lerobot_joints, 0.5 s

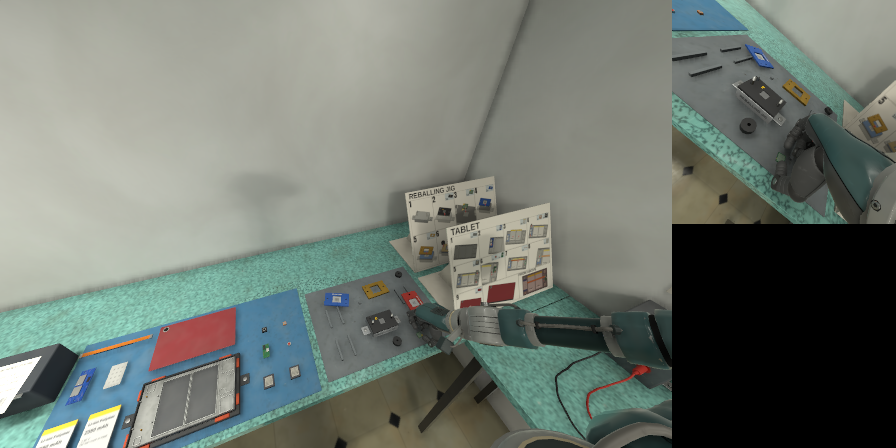R joints 53 97 -101 116 24 -11 62, 353 -383 6, 1 8 -100, 99 13 2, 11, tips 17 29 106, 18 65 108, 6 44 74, -10 40 66, -22 39 60. Torso joints 768. Base. Camera 132 -38 652, 75 -29 -60, -37 -93 0
{"j1.pos": 53.1, "j2.pos": 97.4, "j3.pos": -100.9, "j4.pos": 115.6, "j5.pos": 24.3, "j6.pos": -11.4, "j7.pos": 62.0, "grip.pos": 11, "thumb_x.pos": 17.3, "thumb_y.pos": 28.6, "thumb_z.pos": 106.4, "index_x.pos": 17.7, "index_y.pos": 65.0, "index_z.pos": 108.0, "middle_x.pos": 6.5, "middle_y.pos": 43.6, "middle_z.pos": 74.3, "ring_x.pos": -9.9, "ring_y.pos": 40.4, "ring_z.pos": 65.8, "little_x.pos": -21.5, "little_y.pos": 38.8, "little_z.pos": 59.9, "t1.pos": 768.2, "forward.pos": 0.0, "left.pos": 0.0, "turn_left.pos": 0.0}

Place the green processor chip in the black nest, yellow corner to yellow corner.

{"j1.pos": 55.8, "j2.pos": 96.0, "j3.pos": -104.8, "j4.pos": 114.1, "j5.pos": 18.8, "j6.pos": -11.0, "j7.pos": 67.1, "grip.pos": 11, "thumb_x.pos": 17.3, "thumb_y.pos": 29.1, "thumb_z.pos": 106.2, "index_x.pos": 17.4, "index_y.pos": 64.8, "index_z.pos": 107.4, "middle_x.pos": 6.1, "middle_y.pos": 44.3, "middle_z.pos": 74.1, "ring_x.pos": -9.9, "ring_y.pos": 40.3, "ring_z.pos": 65.2, "little_x.pos": -21.3, "little_y.pos": 38.9, "little_z.pos": 59.9, "t1.pos": 768.2, "forward.pos": 0.0, "left.pos": 0.0, "turn_left.pos": 0.0}
